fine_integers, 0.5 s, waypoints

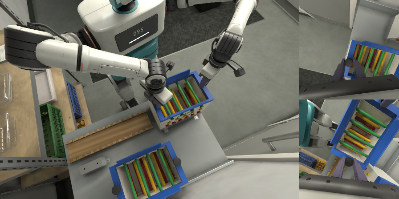R 391 -83 270, 0 1 -100, 99 15 0, 30. L 442 161 270, 0 0 -100, 20 -98 0, 30. Base. Camera 589 -220 912, -33 18 -93, 56 82 -4
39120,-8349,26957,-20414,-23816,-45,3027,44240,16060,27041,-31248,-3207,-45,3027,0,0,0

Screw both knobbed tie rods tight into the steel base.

39142,-8627,26859,-22413,-22063,48,2026,44183,15959,27035,-29433,11010,-65,2053,11,-3,-2
